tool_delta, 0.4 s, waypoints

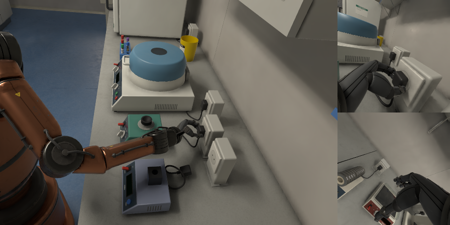R -431 376 83, 0 100 0, 15 0 -99, 81, tips 13 -10 103, 18 89 104, 3 90 105, -11 90 102. L 197 630 660, 91 39 12, 10 6 -99, 30, tips 15 -17 104, 19 -60 105, 5 -59 105, -9 -36 47. Camera 730, 8 64 77, 99 -12 0

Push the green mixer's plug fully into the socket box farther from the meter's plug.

R500500500 L500500499500500500512t500508500i500492500m500492500r500500501
